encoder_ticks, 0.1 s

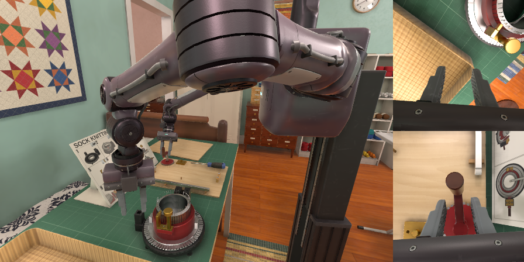R joints 72 39 -107 36 -55 43 10, 574 -351 82, 4 50 -87, 100 -8 0, 34. L joints 102 50 -116 100 -72 5 -110, 486 261 217, 0 0 -100, -93 -37 0, 36. Torso joints 905. Base. Camera 284 657 560, 11 -94 -32, -99 -11 0
2865,2492,828,2462,1420,2540,2166,34,3211,2617,732,3181,1224,2101,798,36,905,0,0,2048

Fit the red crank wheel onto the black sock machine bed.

2865,2492,828,2462,1420,2539,2166,0,3211,2616,732,3181,1224,2101,798,36,905,0,0,2048
